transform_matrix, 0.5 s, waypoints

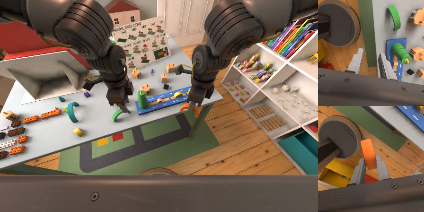R 399 -133 233, 0 0 -100, 92 -40 0, 24. L 400 133 232, 0 0 -100, 100 0 0, 36. Base. Head 0 55. Camera 122 0 623, 57 0 -82, 0 -100 0
right matrix: 0.403 0.915 -0.001 0.399 0.915 -0.403 0.002 -0.133 0.001 -0.002 -1.000 0.233; gripper: 0.024
left matrix: -0.002 1.000 -0.002 0.400 1.000 0.002 0.001 0.133 0.001 -0.002 -1.000 0.232; gripper: 0.036
base: 0.000 0.000 0.000
head: -0.001 0.960

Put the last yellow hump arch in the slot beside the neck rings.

right matrix: 0.399 0.917 -0.001 0.399 0.917 -0.399 -0.002 -0.133 -0.002 0.000 -1.000 0.233; gripper: 0.000
left matrix: 0.149 0.989 -0.002 0.395 0.989 -0.149 0.002 0.205 0.002 -0.002 -1.000 0.205; gripper: 0.043
